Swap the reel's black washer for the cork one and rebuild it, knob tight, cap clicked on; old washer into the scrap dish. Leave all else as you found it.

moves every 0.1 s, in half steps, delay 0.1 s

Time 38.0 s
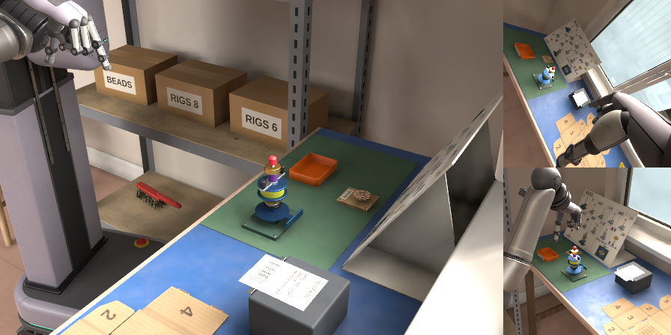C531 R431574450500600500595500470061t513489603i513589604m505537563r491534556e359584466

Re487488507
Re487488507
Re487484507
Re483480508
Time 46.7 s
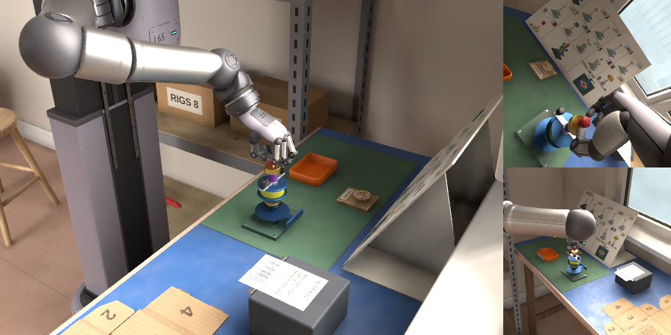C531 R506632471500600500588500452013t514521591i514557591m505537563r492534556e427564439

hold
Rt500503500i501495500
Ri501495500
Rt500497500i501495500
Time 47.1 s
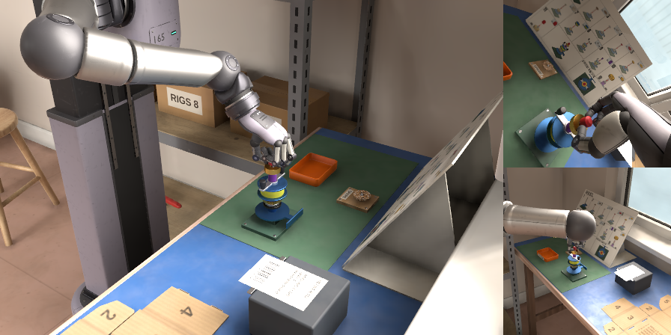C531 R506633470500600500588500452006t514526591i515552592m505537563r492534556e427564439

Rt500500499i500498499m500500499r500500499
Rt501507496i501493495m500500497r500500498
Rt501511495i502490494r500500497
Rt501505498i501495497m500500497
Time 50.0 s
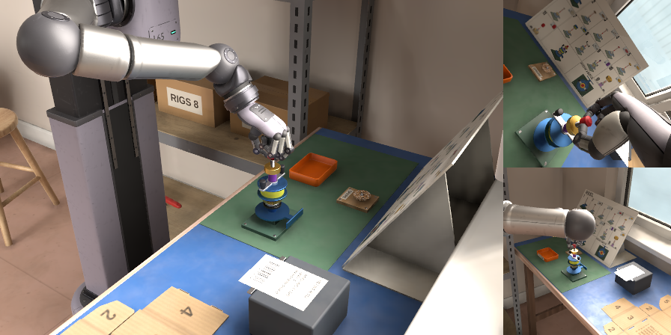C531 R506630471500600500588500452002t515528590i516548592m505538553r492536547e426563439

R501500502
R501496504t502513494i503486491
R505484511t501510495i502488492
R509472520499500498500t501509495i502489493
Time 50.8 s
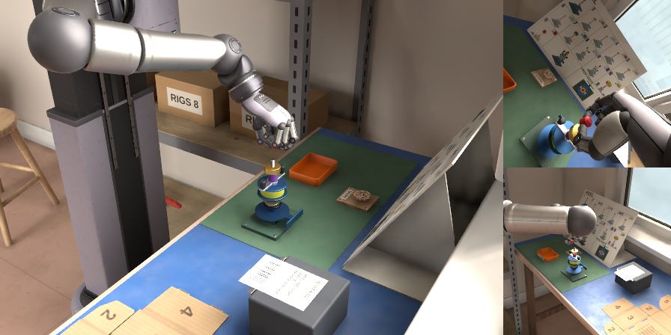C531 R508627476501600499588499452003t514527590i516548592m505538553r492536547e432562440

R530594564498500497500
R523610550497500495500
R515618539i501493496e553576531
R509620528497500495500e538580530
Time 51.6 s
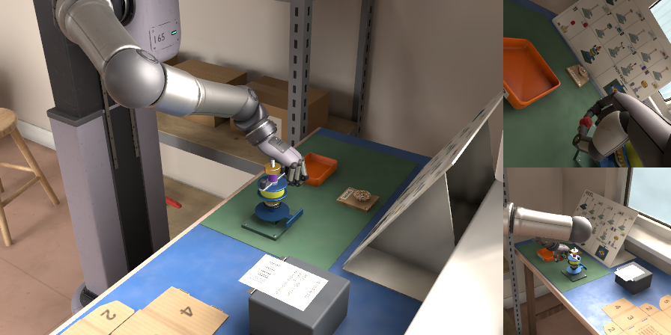C531 R515659490504600496587495452004t514527590i515548591m505538553r492536547e452581449

R499530503t500502499i500498499
Rt500499500i500501500
Rt500498500i500502500
Rt500497500i500503500
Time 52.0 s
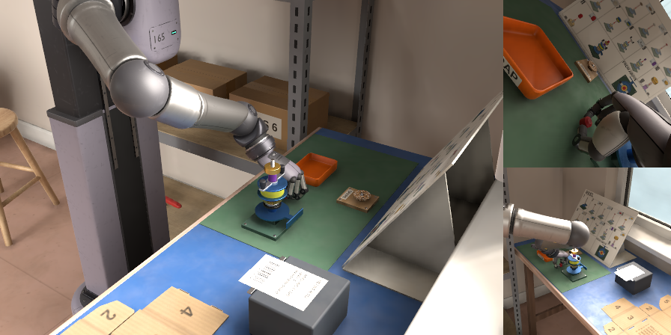C531 R515665491505600496588494452005t515526590i515549592m505538553r492536547e453585451

Rt500495500i500504499
hold
Rt500499500i499504500m500499504r500499503
Rt500502500m500499506r500499504
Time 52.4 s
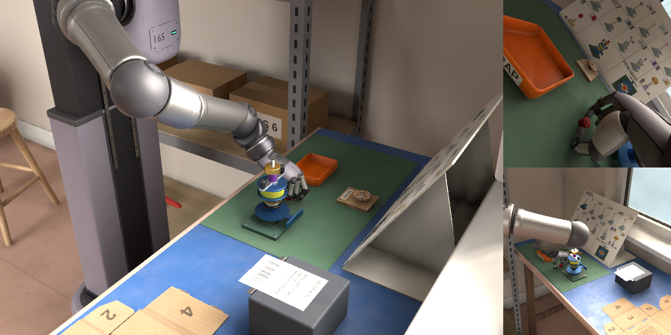C531 R515666491505600496588494452011t514521590i515553591m505538553r492536547e453585451

Rt500502500m500499506r500500505
Rm500500505r500499505
R500500500m500500504r500499504
Rr500499503
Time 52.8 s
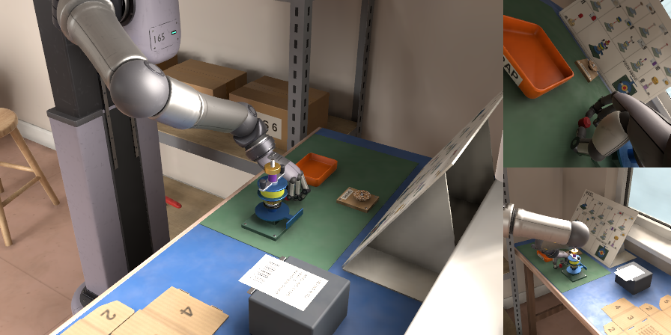C531 R515666491505600496588494452011t514523590i514556592m505537559r492535552e453585451

hold
Rr500500501
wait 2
R501486502
R501474502
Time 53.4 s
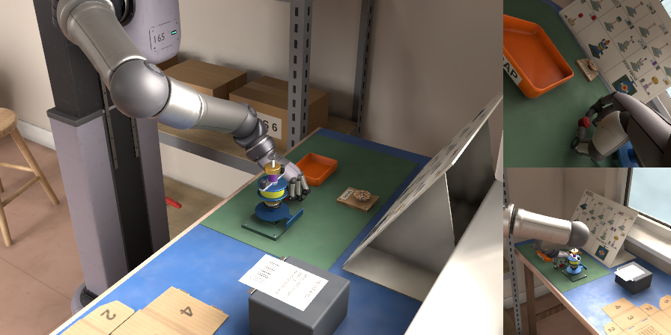C531 R515666491505600496588494452011t514523590i514556592m505537562r492534555e453585451

R501464502
R501464502
R501474502
R499484503
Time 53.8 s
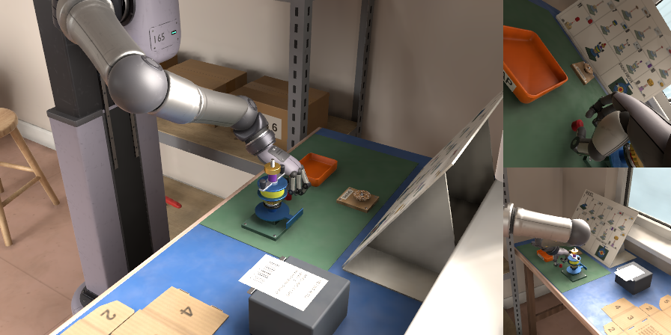C531 R515661490505600496588494452011t514523590i514556592m505537562r492534555e453583450

hold
hold
hold
hold
Rt500500501i500501502m500500501
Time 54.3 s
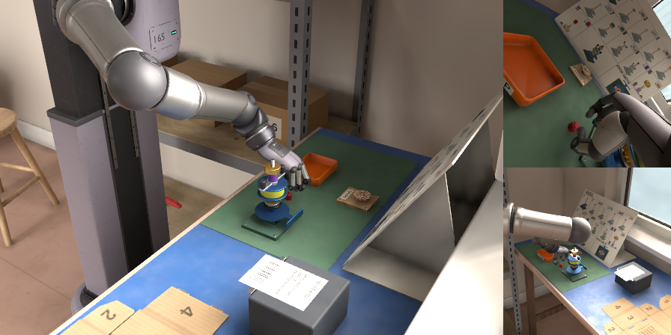C531 R515659491505600496588494452011t514523590i514556592m505537562r492534555e453581450

Rt500494507i500508508m499501510
Rt500483514i501520514m499508528
Rt500473513i504528511m499532540
Rt499473506i504524504m501552532
Rt498483500i503511499m501544516
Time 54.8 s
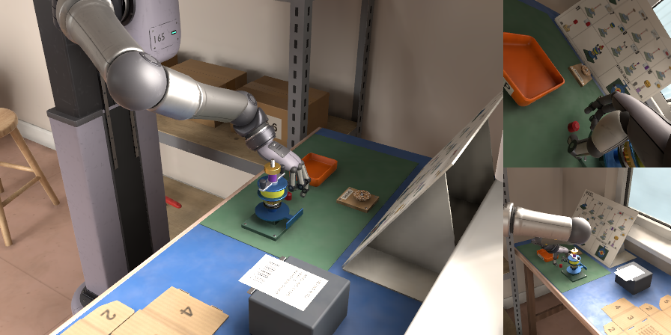C531 R515659491505600496588494452039t515508604i515576606m504544589r492534555e453581450

Rt498491498i503505499m501527502
Rt499496499
hold
R500490500500506500500t500511501i501490501m500492500
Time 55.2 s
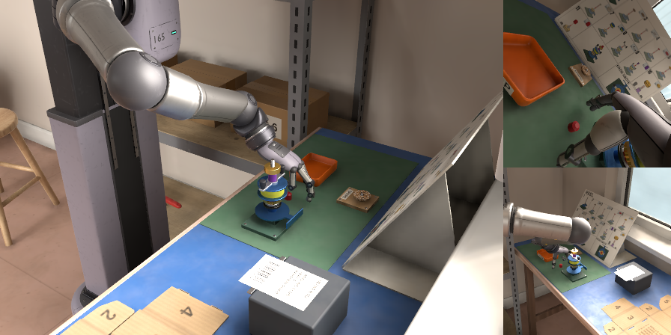C531 R515659491505600496588494452081t512490603i519589604m505589605r492534555e453581450

R500474500500518500500i500485501m500488500
R500454500500530500500t500513501i500486501m500488500
R500440500503540501500t500511500i500489500m500488500e509490503
R499432498503546501500t500512500i500489500m500488500e512486504
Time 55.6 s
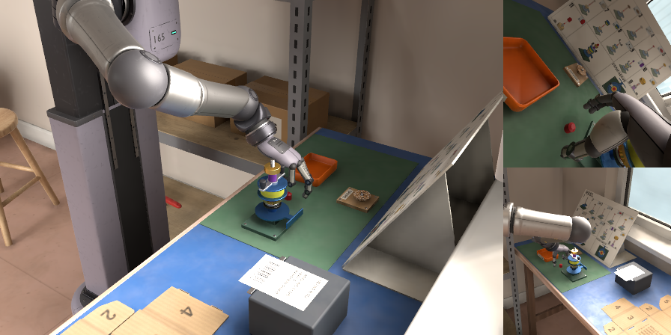C531 R515656490504600496584494446064t513501605i520576605m505579605r492534555e453581450

R497430495503548501500t500503500i500499500m500495500e515486507
R495428493501548502500t500507500i500498500m500497500e513486505
R493428490501548502500t500501500i500497500m500498500
R494428487501548502500t500504500i500496500m500495500
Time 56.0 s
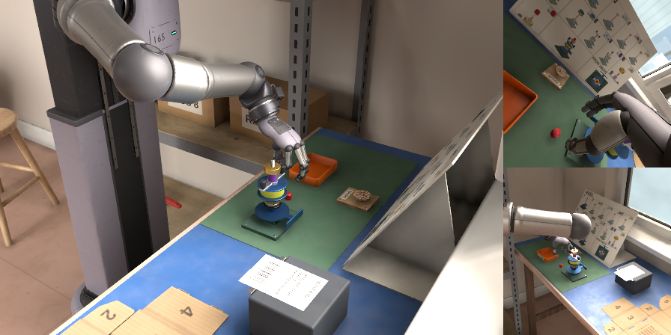C531 R515645489503600496567495426048t513509605i520569606m505570605r492534555e455578451

R491430484503548501500i500499500m500498500
R488434479503548501500t501512498i499495499m500494499r500500499e507466500
R486436473503548501500t500502500i500498500m500499500r500499500e507450500
R483440465501548502500t500510498i500494499m500494499r500500499e503444498
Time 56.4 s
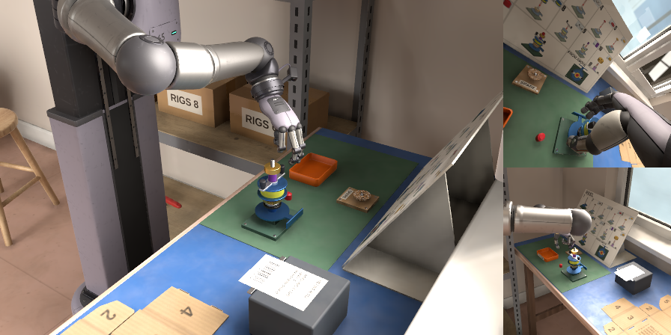C531 R514634487502600497544497410038t513514605i520565606m505566605r492534555e457575451

R482446459501550502500t499496500i500501500m500501500r500500501
R477458453501550502500t500496500i500502500
R474474445503550501500t500494501
R472494446503548501500
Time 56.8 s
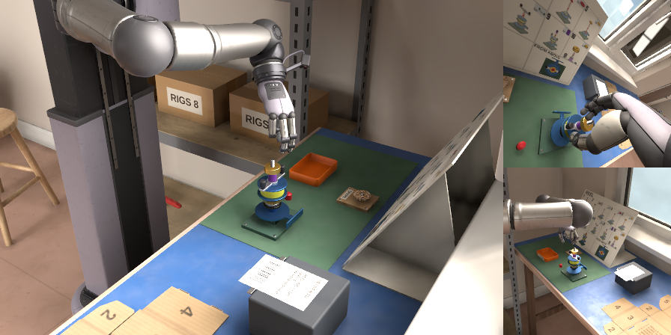C531 R511625480500600498518498402034t513517604i520563605m505563605r492534555e456567450

R476520451503546501500
R482538464501538502500
R491550480500524500500
R494546492500512500500t500506500i500495500m500496501
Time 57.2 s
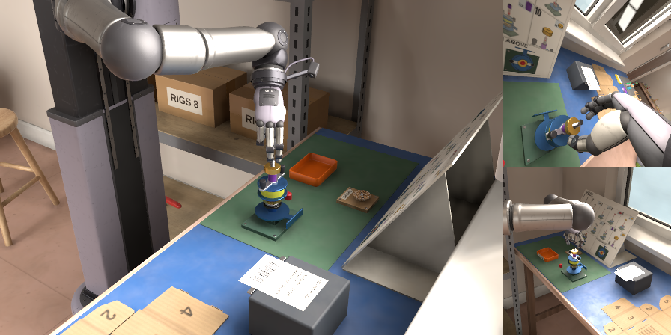C531 R507627472500600500492500400038t513514605i520565605m505565605r492534556e453569448

Re525440515
R499514503500502500500t500506500i500495500m500495500
Rt500505500i500495500m500494500
Rt500499500i500495500m500494500
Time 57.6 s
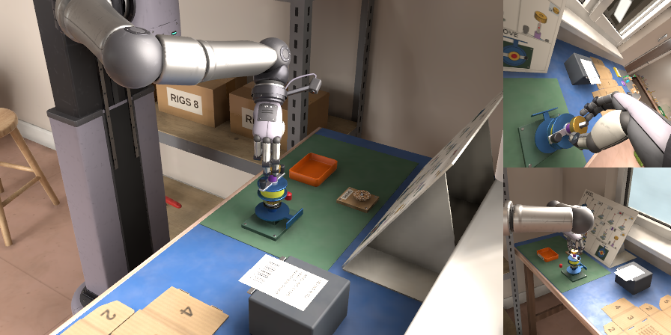C531 R506632471500600500486500401029t513518605i520560605m505561606r492534556e453571448

Rt500499500i500495500m500495500
Rt500504499i500499499m500498499
Rt501514497i499496499m500496498r500500498
Rt502522494i499493498m500492497
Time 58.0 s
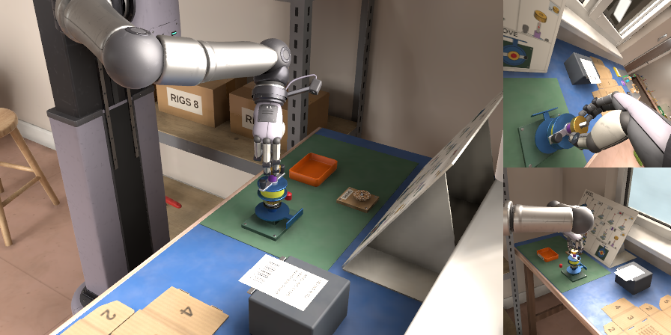C531 R506633471500600500486500401026t513518605i520556605m505557606r492534556e453572448

Rt502524492i499490497m500490496r500500497
Rm499489496
Ri499489497r500500498
Rt501522493m499488496r500500498
Rr500500498
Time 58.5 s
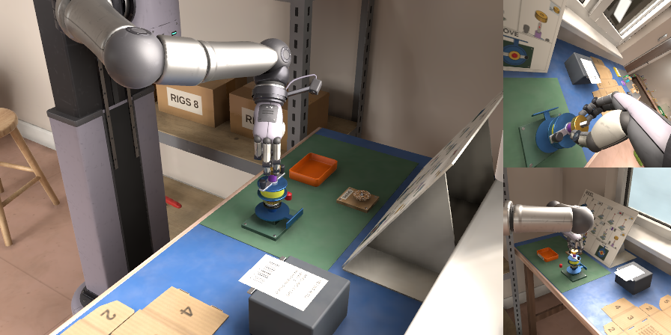C531 R506633471500600500486500401022t513521604i520556605m505557605r492534552e453572448

hold
Rr500500498
Re530390523
Re561290574
Rm500488495r500501498e586234652
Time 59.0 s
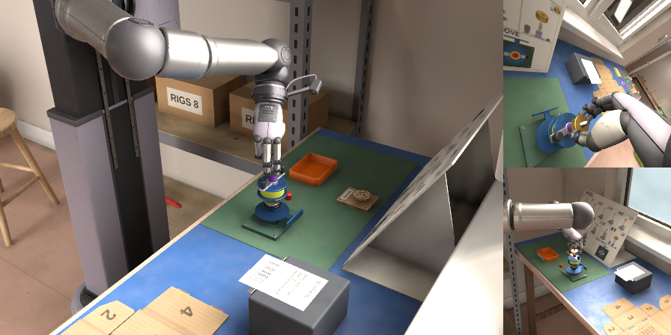C531 R506633471500600500487500401022t513522604i520556605m505557606r492534549e454568449

Re579270698
R497496495t501518494i497485496m500484494e559342690
R498496494499490498500e532406648
R498498494499448498500r500501499
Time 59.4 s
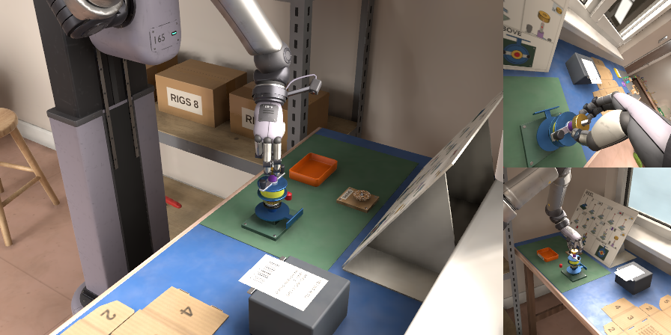C531 R506633472499600500487500401022t513524604i520558606m505559606r492535548e467531474

R499498496500408500500
R499498498500380500500t501521493i499488496m500488495
R498498501501368502500
R497498502501364502500t501524492i499491497m500491496
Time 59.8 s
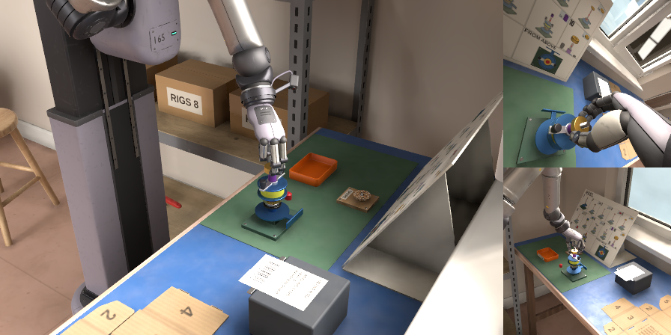C531 R507633471501600499536499407022t513520605i520554605m505555605r492536547e466523484

R497498502501364502500
R497498502500364500500
R498498501500362500500
R498498501499362498500
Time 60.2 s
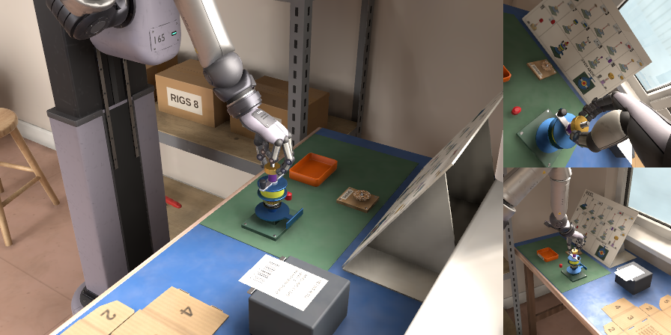C531 R506633471499600501590501457022t513521604i520555605m505556605r492536547e456521472

R498498501499362498500
R500498500499364498500
R499498498497364499500e430594412
R499498496497364499500
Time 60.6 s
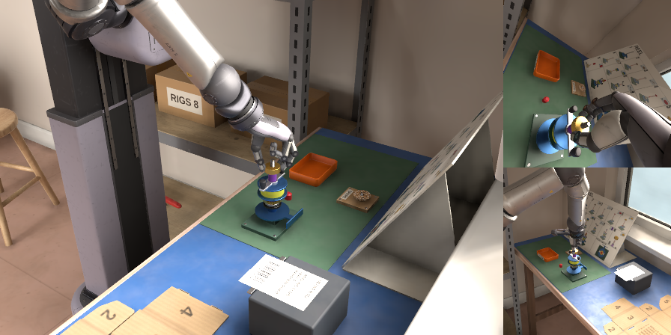C531 R506633472499600501594501533022t512521604i519555605m505556605r492536547e441530454

R499498496499364498500
R499498496501364497500e525582476
R501498497502364499500
R502498499502364499500m500488496
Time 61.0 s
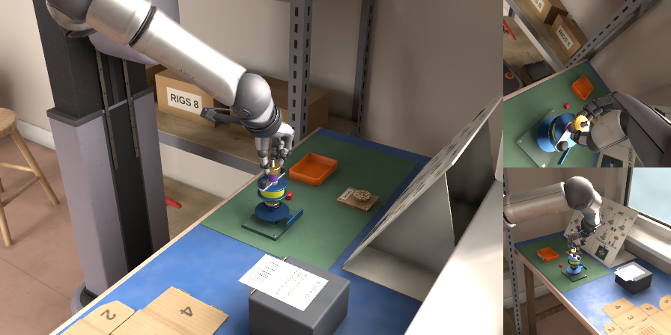C531 R506633471499600499545502589022t513522604i520556605m505557605r492536547e437544445

R503498501503364501500
R503500501503364501500
R504500502501364502500t501521493i499488496m499487494
R504500502501364502500
